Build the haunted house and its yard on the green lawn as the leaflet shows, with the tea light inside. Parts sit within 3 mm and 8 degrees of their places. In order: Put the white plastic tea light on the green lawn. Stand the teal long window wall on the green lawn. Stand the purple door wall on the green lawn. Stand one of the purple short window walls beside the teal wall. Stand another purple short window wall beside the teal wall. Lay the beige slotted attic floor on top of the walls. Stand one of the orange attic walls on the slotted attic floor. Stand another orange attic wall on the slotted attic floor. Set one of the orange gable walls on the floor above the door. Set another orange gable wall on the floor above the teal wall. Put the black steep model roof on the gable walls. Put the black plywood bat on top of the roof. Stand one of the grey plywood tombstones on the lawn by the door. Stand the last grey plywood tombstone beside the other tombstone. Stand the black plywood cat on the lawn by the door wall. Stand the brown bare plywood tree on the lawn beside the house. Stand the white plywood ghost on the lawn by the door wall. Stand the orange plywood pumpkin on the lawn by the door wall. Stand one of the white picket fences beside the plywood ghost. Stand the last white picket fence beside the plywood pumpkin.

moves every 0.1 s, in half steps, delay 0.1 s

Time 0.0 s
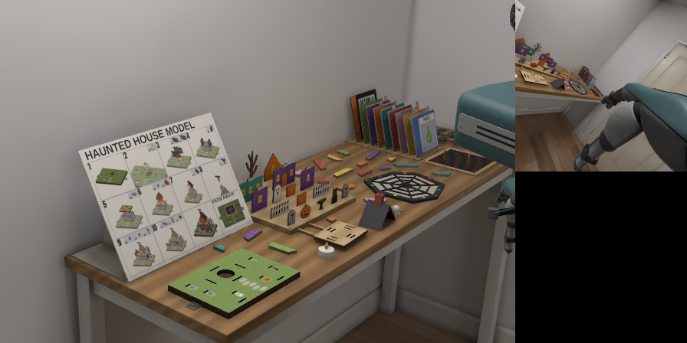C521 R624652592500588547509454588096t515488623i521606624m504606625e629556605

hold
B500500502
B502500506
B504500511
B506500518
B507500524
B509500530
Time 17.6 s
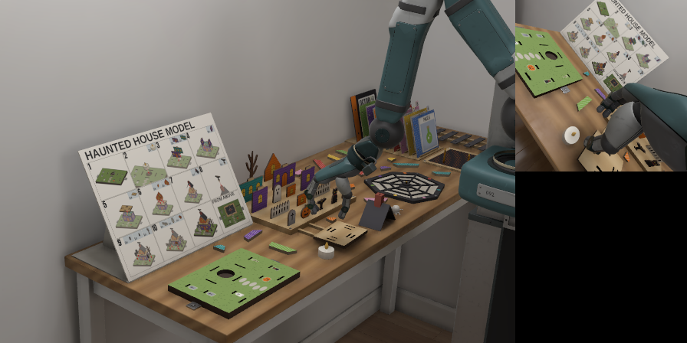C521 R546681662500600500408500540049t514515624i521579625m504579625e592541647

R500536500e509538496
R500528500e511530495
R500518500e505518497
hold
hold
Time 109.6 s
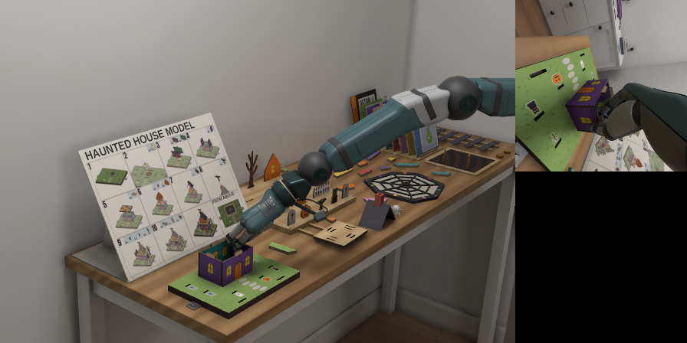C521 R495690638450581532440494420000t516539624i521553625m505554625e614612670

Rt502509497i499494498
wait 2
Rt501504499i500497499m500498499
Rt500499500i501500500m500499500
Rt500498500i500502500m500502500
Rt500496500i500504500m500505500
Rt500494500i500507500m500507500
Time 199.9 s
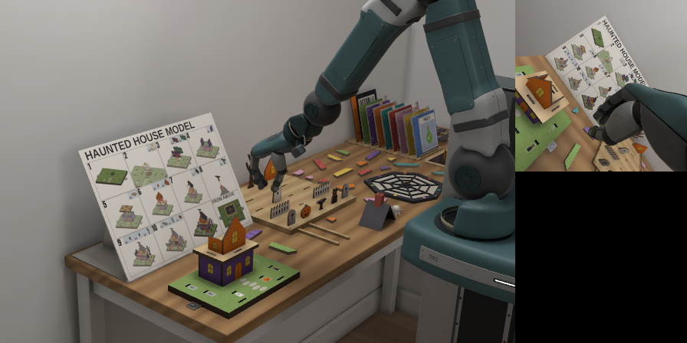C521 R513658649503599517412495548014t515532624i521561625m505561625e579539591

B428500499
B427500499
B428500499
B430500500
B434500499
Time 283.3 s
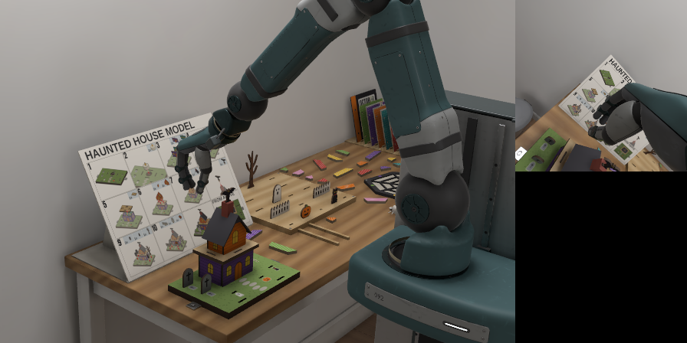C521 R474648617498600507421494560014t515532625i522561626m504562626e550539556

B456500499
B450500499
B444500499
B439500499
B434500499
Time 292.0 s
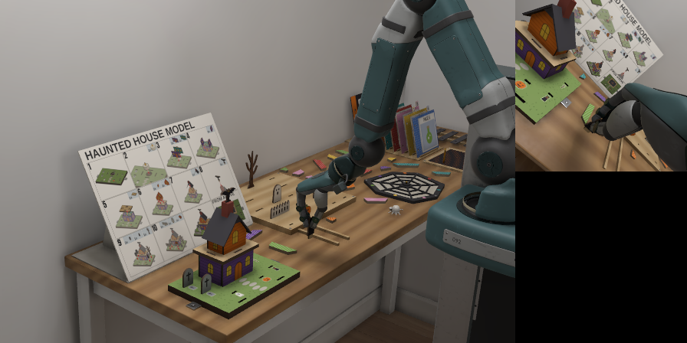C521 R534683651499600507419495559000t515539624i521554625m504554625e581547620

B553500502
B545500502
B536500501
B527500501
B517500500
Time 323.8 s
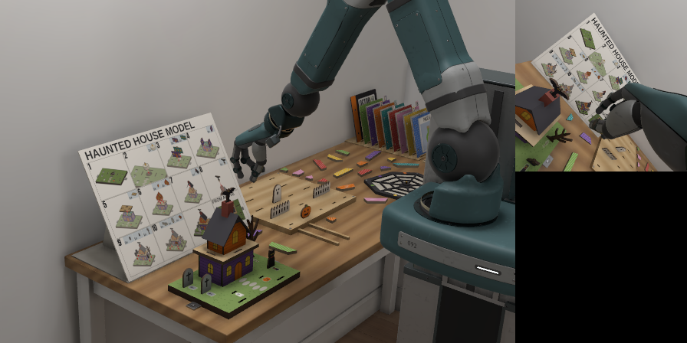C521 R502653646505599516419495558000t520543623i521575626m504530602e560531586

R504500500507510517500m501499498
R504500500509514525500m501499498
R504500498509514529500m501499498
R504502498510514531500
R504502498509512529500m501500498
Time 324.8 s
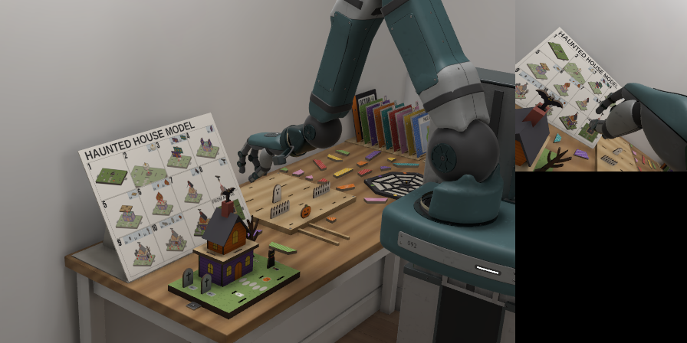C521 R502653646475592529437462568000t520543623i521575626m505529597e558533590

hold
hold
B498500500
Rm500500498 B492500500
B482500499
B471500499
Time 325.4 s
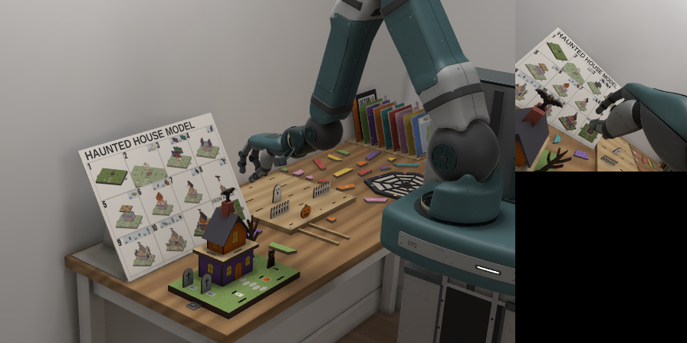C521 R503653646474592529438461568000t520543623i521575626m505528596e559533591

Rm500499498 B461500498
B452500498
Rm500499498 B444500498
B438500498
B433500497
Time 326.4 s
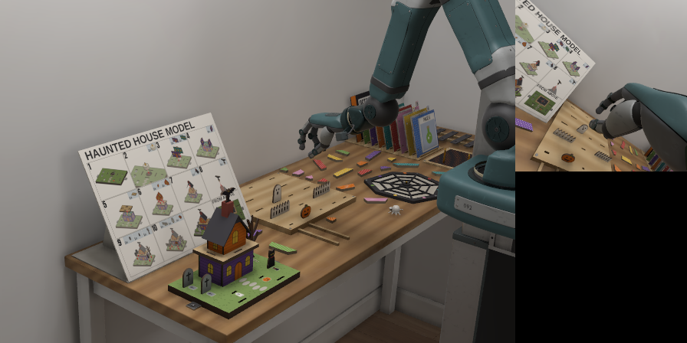C521 R539653692474592529439461569000t520543623i521575626m505529594e594533636

B437500497
Rm500500498 B443500498
B450500498
Rm500500498 B458500499
Rm500500498 B467500499
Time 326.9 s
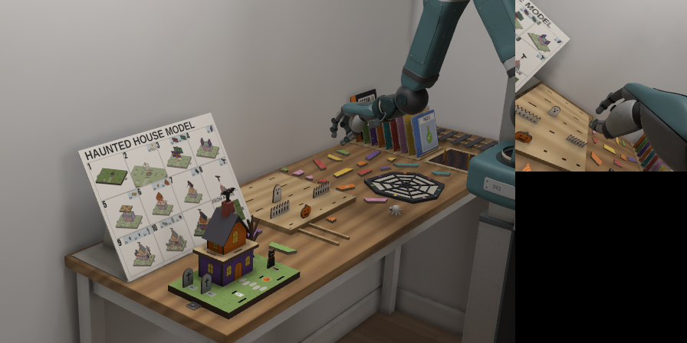C521 R560653718475592529440461570000t520543623i521575626m505529593e614533661

B478500499
Rm500500498 B488500499
Rm500499498
Rm500499498
Rm501500498
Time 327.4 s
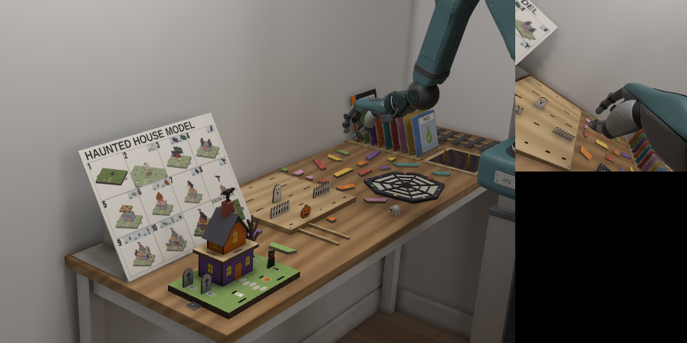C521 R567653726475592529440461570000t520543623i521575626m505529591e621533669

hold
Rm500500498
Rm500500498
hold
Rm500500498
Rm500500498
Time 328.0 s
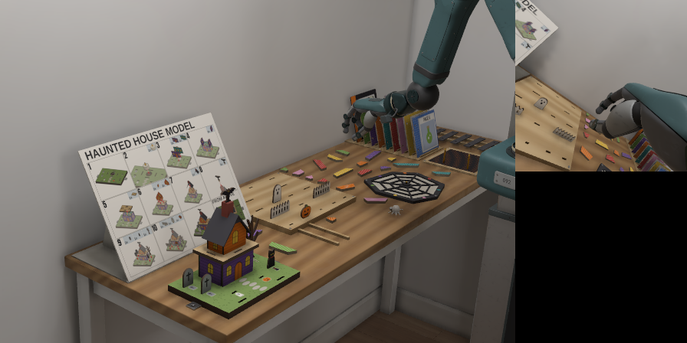C521 R567653726475592529440461570000t520543623i521575626m505529589e621533669

Rm500500498
R496502500m500500496
R481514504500498500500m500500496
R463528504500494500500m500500496
R443544505500492500500m500500496
R428554506500490500500m500501496
R422558507500490500500m500501496
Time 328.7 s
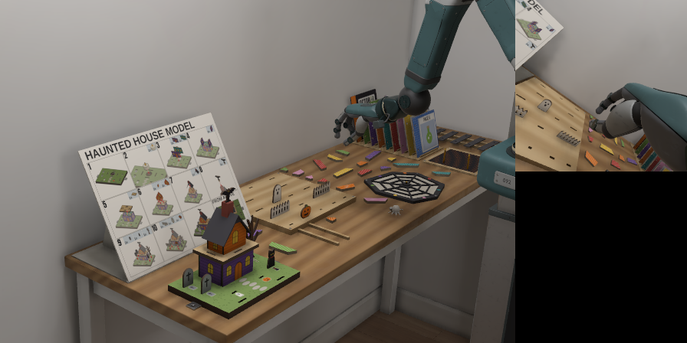C521 R560658727474592528437461568000t520543623i521575626m505530584e615538672

R422558507500490500500m500501496
R421558506501490502500m500501496
R421558506501490502500m500501497
R421558506500490500500m500502497
R423558506500492500500m500502497
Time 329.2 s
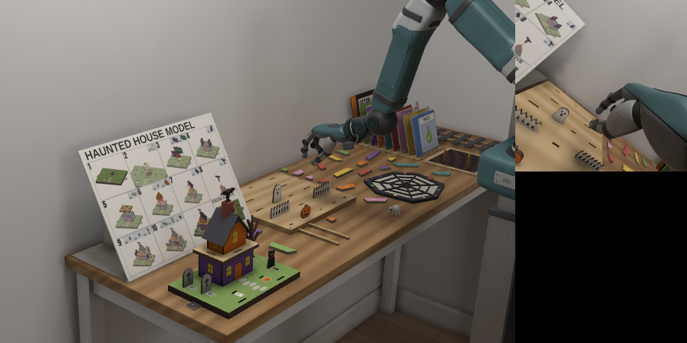C521 R540673729471592526432461562000t520543623i521575626m505532578e600554679

R425562505501492502500m500502497
R434564505501494502500m500502497
R458560503m500502497
R482552501500498500500m500502497
R496536497m500502497
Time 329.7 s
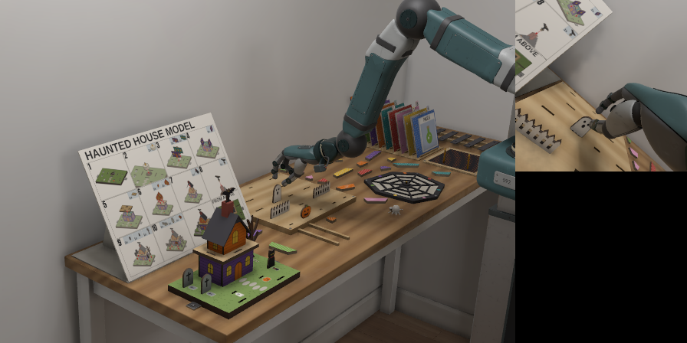C521 R523689731470592524428461557000t520543623i521575626m505535573e590571682

R499524498m500501498
hold
R500504500
hold
hold
Rt502513494i500492500
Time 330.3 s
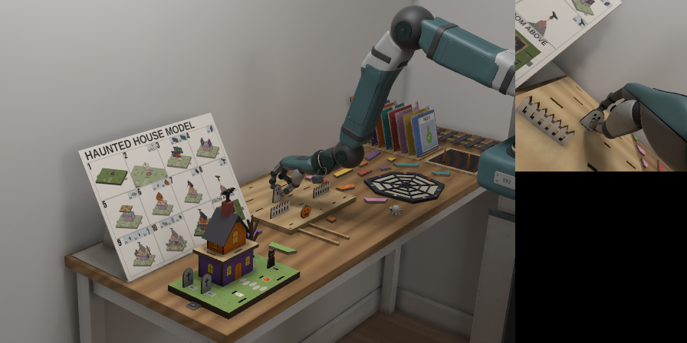C521 R522695730469592524428461557000t520543623i521575626m505537570e588576683

Ri500495501
Ri500494501
Ri500493500
Rt500502499i500491499
Rt500503498i500490498
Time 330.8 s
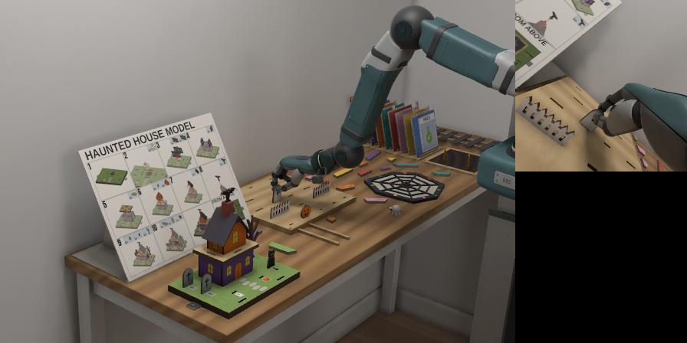C521 R522695730469592524428461557000t522554618i521568627m505537570e588576683

Rt500505497
Rt500506497
Rt500507497
hold
hold
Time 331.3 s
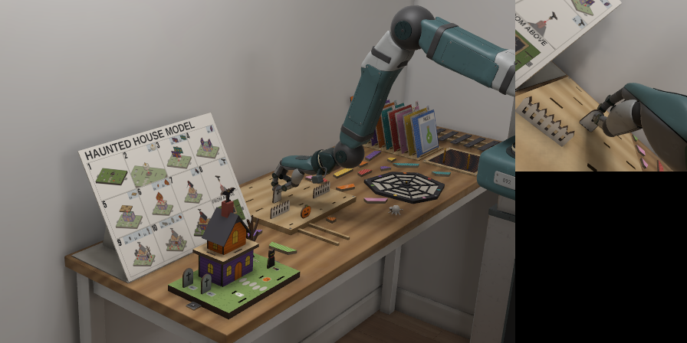C521 R522695730469592524428461557000t521554618i522567627m505537570e588576683

hold
R502476499
R507454496499500498500
R532448480497500495500
R560458460493500492500
R577472445491502489500
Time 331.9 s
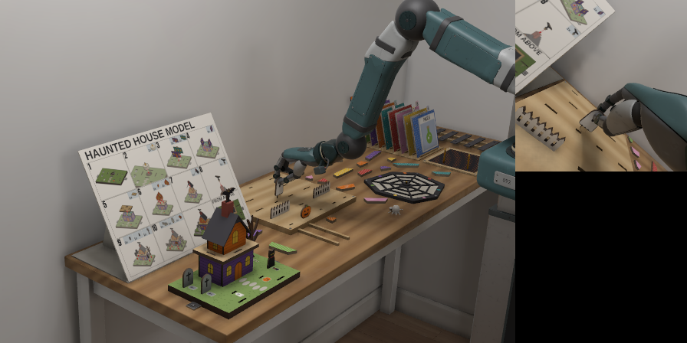C521 R525688729471593523427463557000t521555618i522567627m505537570e590569681

R584486441489502488500
R586494440488502486500
R586494440489502485500
R586494440490502487500
R586494440490502487500
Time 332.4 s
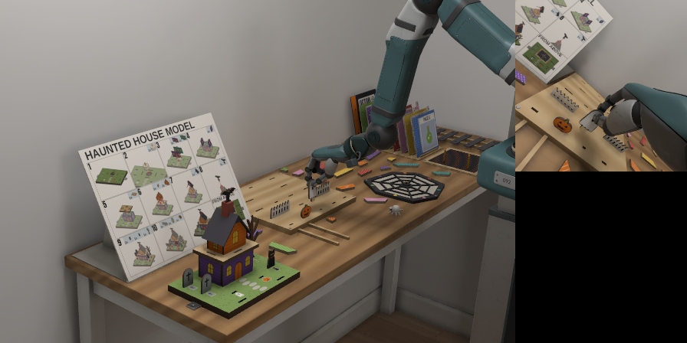C521 R546684714481597515425475561000t521555618i522567627m505537570e598555677

R586494440490502487500
R584494441490502487500
R571494451491502489500
R555496462492502491500
R536498475493502492500
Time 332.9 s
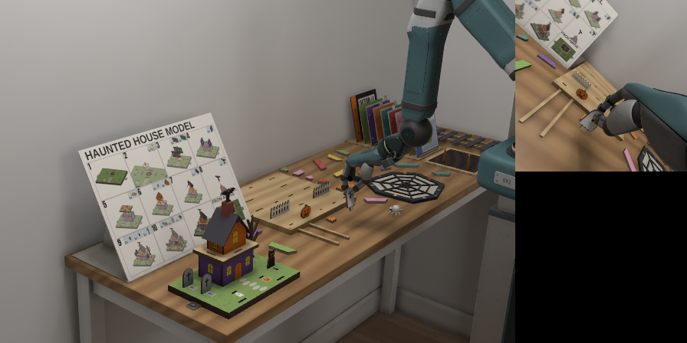C521 R567682699491599508424488564000t521555618i522567627m505537570e604546673

R522500486
R510500494
R503500498
hold
hold
B502500500
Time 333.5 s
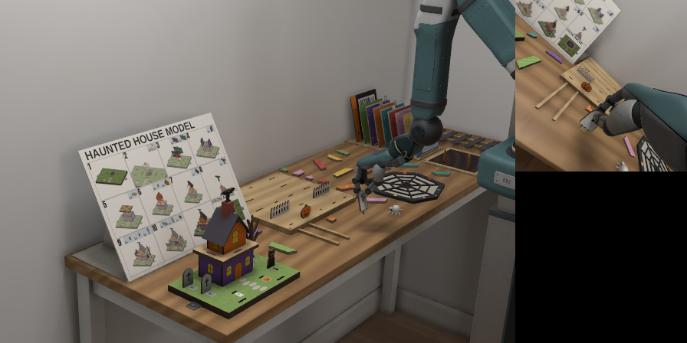C521 R573682695494600505424492565000t521555618i522567627m505537570e606544672

B508500500
B517500501
B527500501
B536500502
B544500502
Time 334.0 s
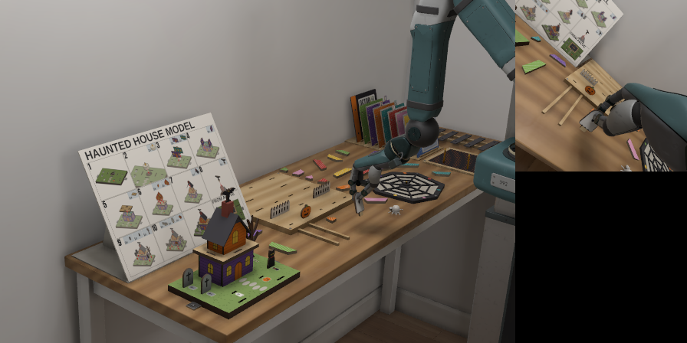C521 R569682690494600505424492565000t521555618i522567627m505537570e602544667

B551500503
B557500503
B564500503
B568500503
B571500503
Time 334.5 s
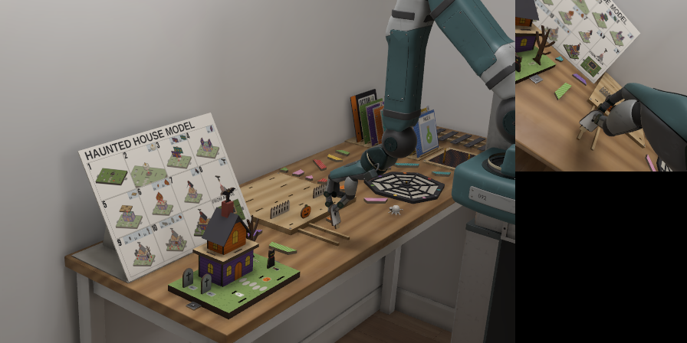C521 R552682669494600505424492564000t521555618i522567627m505537570e585544646

B573500504
B574501504
B574501504
B571500502
B569500500
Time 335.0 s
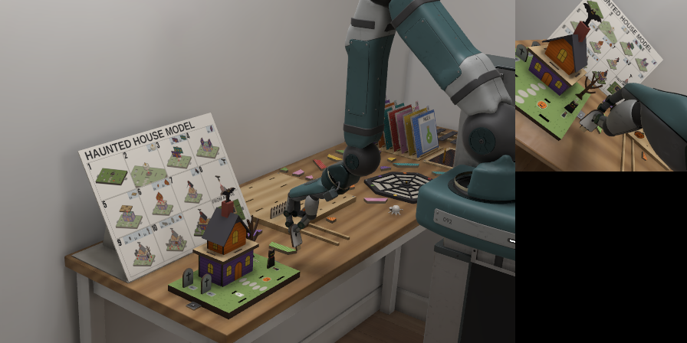C521 R527682638494600505423492563000t521555618i522567627m505537570e561544616

B565500502
B560500503
B553500502
B546500502
B538500502
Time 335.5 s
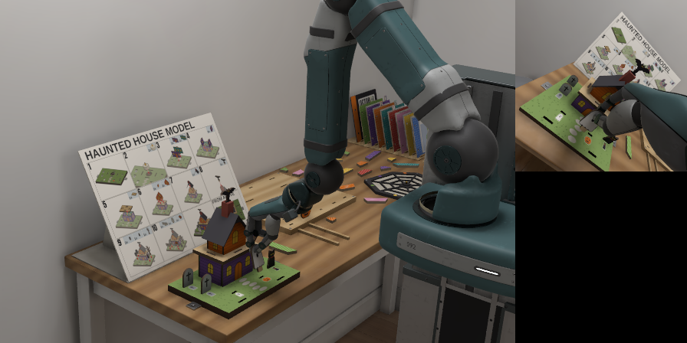C521 R507682612494600505422492562000t521555618i522567627m505537570e541544590

B530500502
B521500501
B511500500
hold
hold
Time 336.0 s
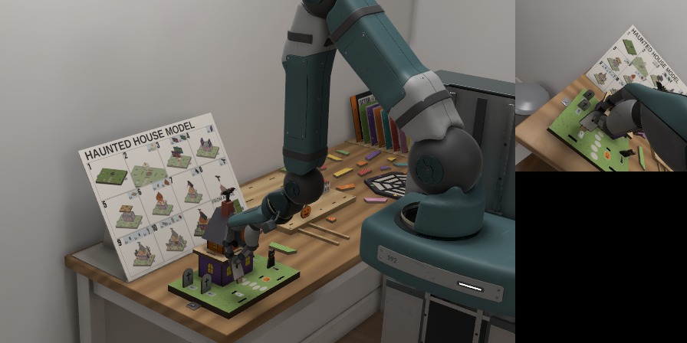C521 R498682600494600505422492562000t521555618i522567627m505537570e532544579

hold
hold
hold
hold
R502504504505500504500
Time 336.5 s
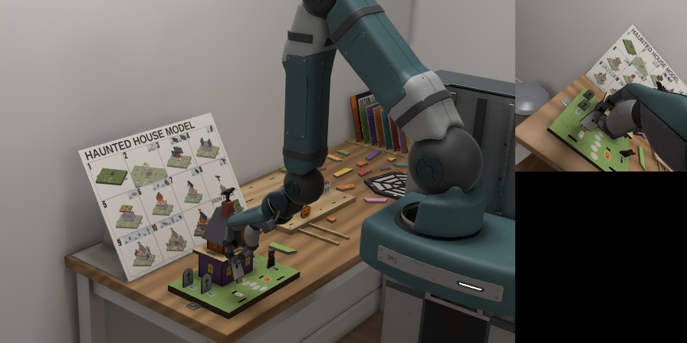C521 R499682601494600505422492562000t521555618i522567627m505537570e532544579

R501510506508502511500
R503516510513504516500
R502518512516504521500
R503520514518504522500
R503522514518504522500
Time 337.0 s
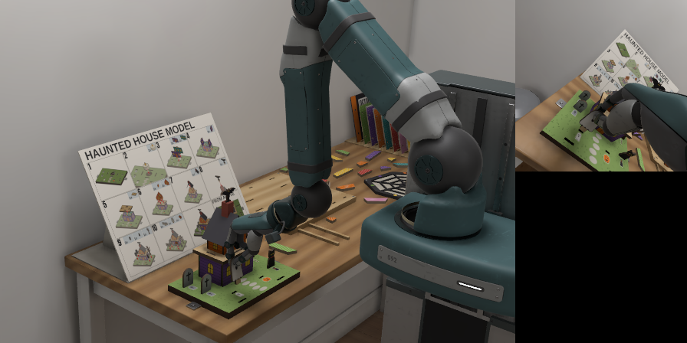C521 R499685603484598513425479563000t521555618i522567627m505537570e528551584

R504520512516504519500
R502518508512502514500
R502518504507502510500
R501518502
R501514502
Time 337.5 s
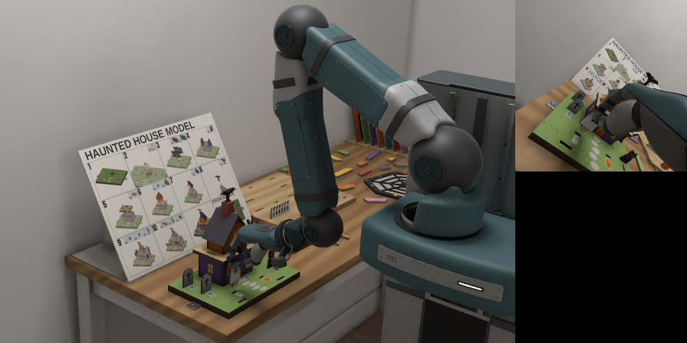C521 R499689606470592525431461561000t521555618i522567627m505537570e522566591

R501508502
R500504500
hold
hold
hold
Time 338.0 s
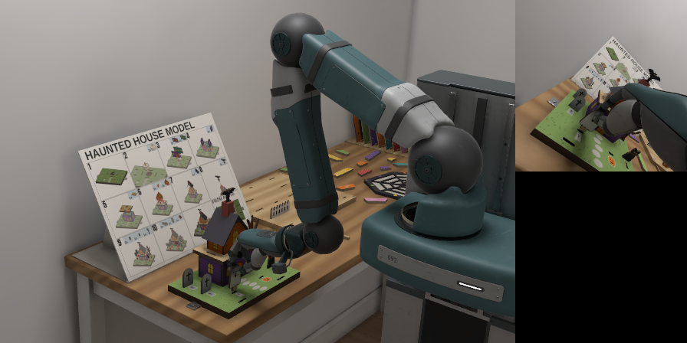C521 R499691606470592525431460561000t521555618i522567627m505537570e521569592

R500502500
R500506500
R500510500
R500510500
R500510500
R500510500
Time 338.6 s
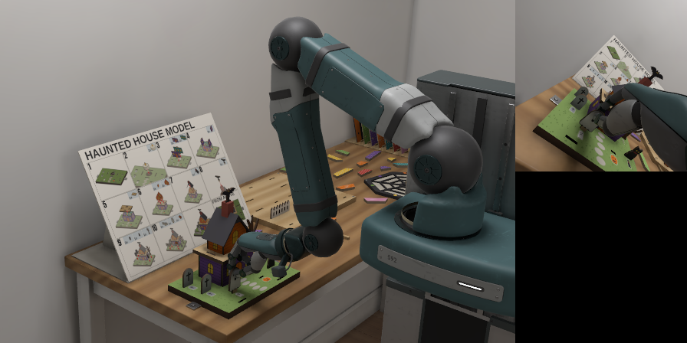C521 R499693606470592525431461561000t521555618i522567627m505537570e520570593

R500510500
R498508501
R500506500
hold
R500502500
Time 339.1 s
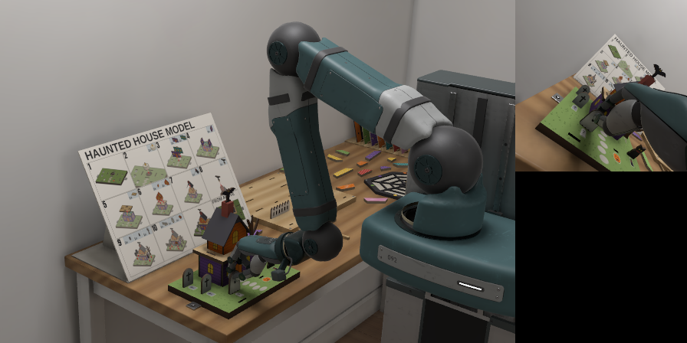C521 R499695606470592526431460561000t521555618i522567627m505537570e519573593

R500502500500500500500
hold
hold
Rt500488505i500506500
Rt500477508i500508500
Rt501476508i500508500
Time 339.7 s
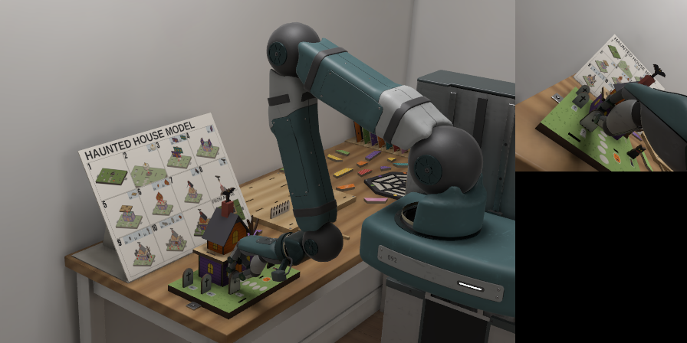C521 R498695606469592526431460561000t521554619i522568627m505537570e519573594

Rt499487504
Rt498503499i499501499
Rt498509498
Rt499509497
hold
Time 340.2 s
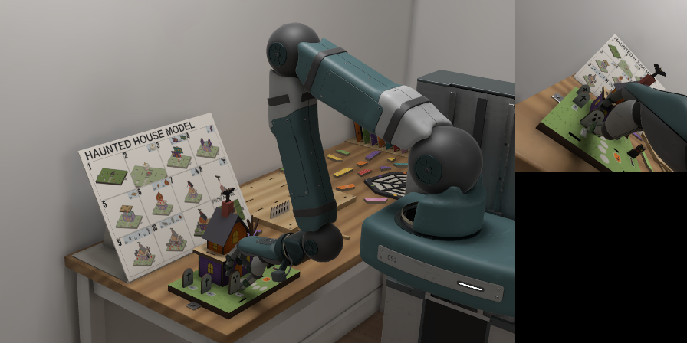C521 R499695606469592526431460561003t520537625i521575626m505537570e519573594

hold
hold
R504482498
R505464497499500498500
R509456495495500494500
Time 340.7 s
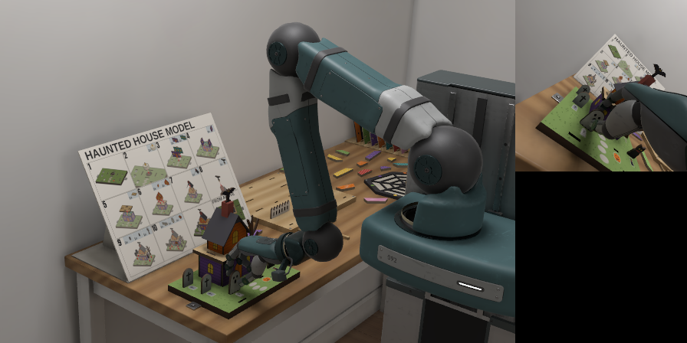C521 R499694606470592526431460561000t520543623i521575626m505537570e519572593

R510460493489500488500
R508472494486500482500
R503484496485498481500
R502492499486500482500
R498494501488500486500
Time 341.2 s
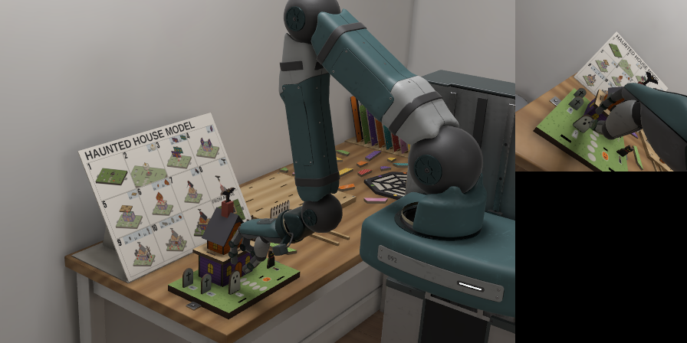C521 R501686605480596517427474564000t520543623i521575626m505537570e526555587

R498496501490500489500
R498496501495500494500
R500498500498500496500
hold
hold
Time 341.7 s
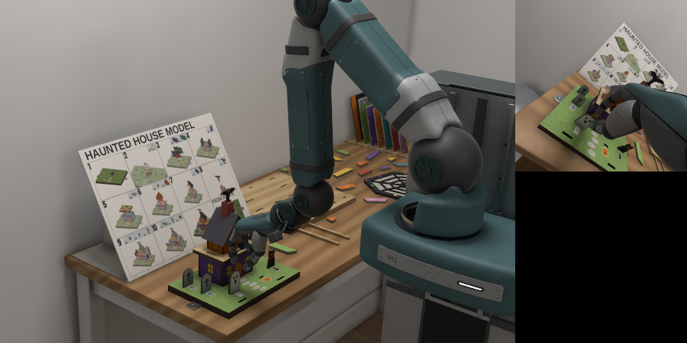C521 R501685604488599510426484565000t520543623i521575626m505537570e530550584

hold
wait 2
B495500500
B487500500
B476500499
B467500499
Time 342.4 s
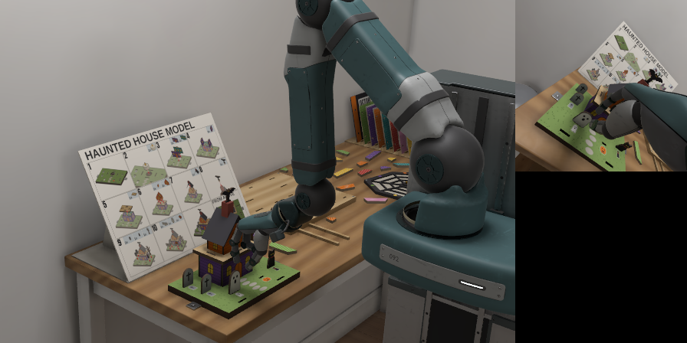C521 R503685607488599510425484565000t520543623i521575626m505537570e531550586

B458500498
B450500498
B443500498
B438500498
B433500497
